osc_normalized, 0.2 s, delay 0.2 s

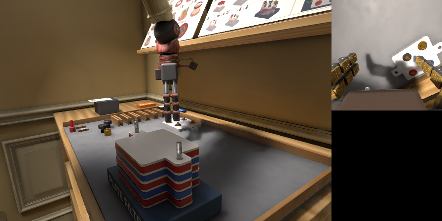R 632 303 75, 3 -1 -100, 42 91 0, 132. Camera 350 -313 252, 38 90 -23, 92 -39 -4

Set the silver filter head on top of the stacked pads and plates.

[0.051, 0.125, -0.005, -0.023, -0.045, 0.270, -1.00]
